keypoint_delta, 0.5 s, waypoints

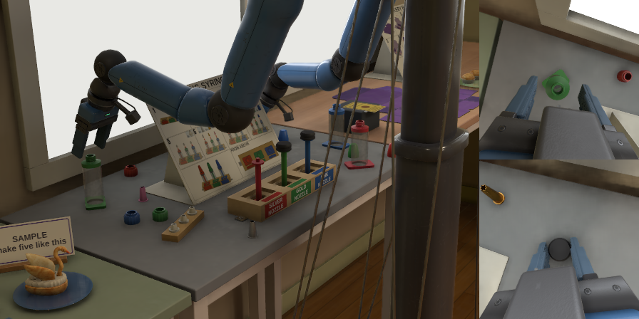R -11 674 2193, -55 83 10, 19 1 98, 37. L -380 545 1710, -35 91 21, 52 0 86, 69. Base. Camera 1554, -1 33 95, 100 3 0

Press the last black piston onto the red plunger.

R500454501501500509497500489 L500500500 B500500500
